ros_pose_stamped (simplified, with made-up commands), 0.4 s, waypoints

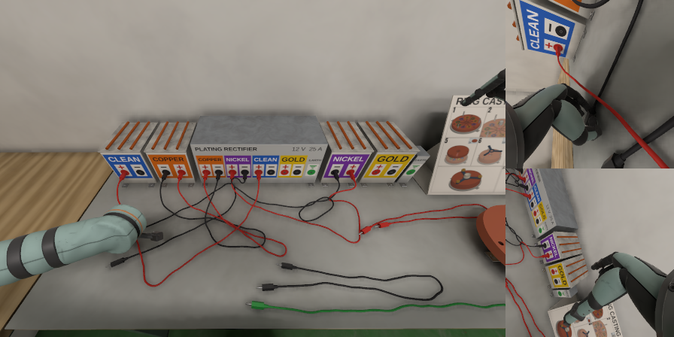R 470 -410 343, 11 -27 -96, 93 36 0, 61, tips 13 -11 103, 13 89 104, 5 37 63. L 405 368 0, -25 40 -88, -85 -52 0, 4, tips 14 -27 90, 15 -51 91, 5 -37 62. Base. Head 0 34. Camera 182 -1 509, 70 0 -71, 0 -100 0
right_pose: {position: {x: 0.4703, y: -0.4101, z: 0.3431}, orientation: {x: 0.558, y: 0.817, z: -0.083, w: 0.122}}
right_gripper: {position: 0.0608}
right_thumb: {thumb_x: 0.0128, thumb_y: -0.0106, thumb_z: 0.1032}
right_index: {index_x: 0.0130, index_y: 0.0889, index_z: 0.1039}
right_middle: {middle_x: 0.0050, middle_y: 0.0368, middle_z: 0.0625}
left_pose: {position: {x: 0.4051, y: 0.3676, z: 0.0001}, orientation: {x: -0.847, y: 0.474, z: 0.210, w: 0.117}}
left_gripper: {position: 0.0044}
left_thumb: {thumb_x: 0.0140, thumb_y: -0.0271, thumb_z: 0.0904}
left_index: {index_x: 0.0150, index_y: -0.0509, index_z: 0.0912}
left_middle: {middle_x: 0.0052, middle_y: -0.0371, middle_z: 0.0620}
base: {forward: 0.0000, left: 0.0000, turn_left: 0.000}
head: {pan: 0.000, tilt: 0.600}

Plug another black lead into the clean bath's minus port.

right_pose: {position: {x: 0.4706, y: -0.4099, z: 0.3431}, orientation: {x: 0.558, y: 0.817, z: -0.084, w: 0.122}}
right_gripper: {position: 0.0605}
right_thumb: {thumb_x: 0.0126, thumb_y: -0.0103, thumb_z: 0.1033}
right_index: {index_x: 0.0134, index_y: 0.0890, index_z: 0.1042}
right_middle: {middle_x: 0.0048, middle_y: 0.0364, middle_z: 0.0632}
left_pose: {position: {x: 0.4039, y: 0.3678, z: -0.0022}, orientation: {x: -0.846, y: 0.475, z: 0.212, w: 0.115}}
left_gripper: {position: 0.0000}
left_thumb: {thumb_x: 0.0164, thumb_y: -0.0406, thumb_z: 0.0830}
left_index: {index_x: 0.0181, index_y: -0.0379, index_z: 0.0838}
left_middle: {middle_x: 0.0052, middle_y: -0.0371, middle_z: 0.0590}
